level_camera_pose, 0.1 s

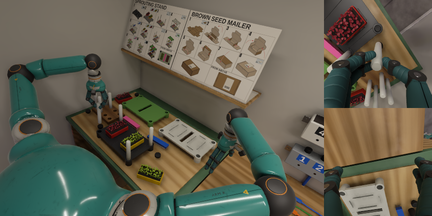R 306 646 566, -1 100 0, -80 -1 -60, 126, tips 0 -75 146, 12 74 147, -12 74 147. L -285 587 842, -1 100 0, -100 -1 -8, 10, tips 0 14 145, 12 -12 146, -12 -13 146. Base. Camera 768, 5 57 82, 100 -8 0
R576661392499600500420499440126t500500500i500500500m500500500 L429647461499600500400499492010t500500500i500500500m500500500 B500500500

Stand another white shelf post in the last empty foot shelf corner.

L429647451499600499400499492000t500485493i500512495m500512495
